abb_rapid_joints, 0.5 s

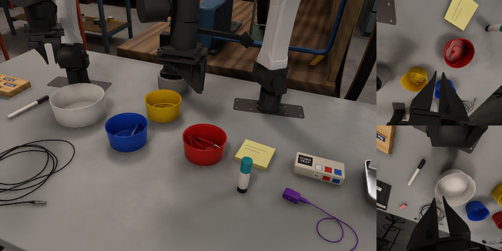R joints 18 -24 117 81 91 -14, 204 -268 148, 12 2 -99, -54 84 -5, 17. L joints 53 -2 103 75 92 -39, 236 125 136, 7 -3 -100, 100 -3 7, 13. Camera 828 221 456, -80 -16 -58, -21 98 2
T_ROB_R: MoveAbsJ [18.4,-24.1,116.5,80.6,91.4,-14.4], vmax, fine, tool0;
T_ROB_R: g_MoveTo 16.8;
T_ROB_L: MoveAbsJ [52.7,-1.5,102.5,75.4,92.2,-39.0], vmax, fine, tool0;
T_ROB_L: g_MoveTo 13.0;

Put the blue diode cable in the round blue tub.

T_ROB_L: MoveAbsJ [50.3,-15.6,112.8,78.2,92.6,-48.4], vmax, fine, tool0;
